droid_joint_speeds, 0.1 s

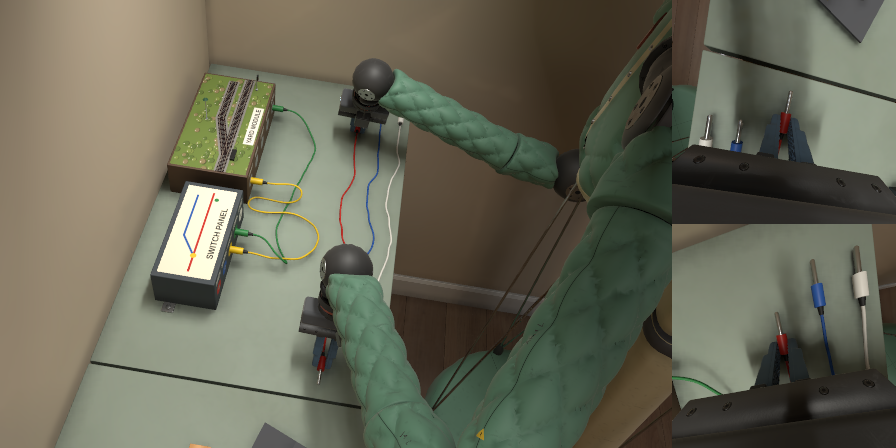R joints 4 -3 -14 106 -19 -102 78, 656 -144 17, 18 -26 -95, -93 -36 -8, 13. L joints 10 68 -51 124 -143 88 -15, 437 448 17, -3 31 -95, 94 34 8, 12. Torso joints 945. Camera 211 1047 1174, 23 -60 -77, -89 -46 8

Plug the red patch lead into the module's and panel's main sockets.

[0.09, 0.10, -0.19, 0.13, 0.18, -0.12, -0.36, 1.00, 0.19, 0.06, -0.05, 0.13, 0.02, 0.09, -0.55, 1.00, 0.000]
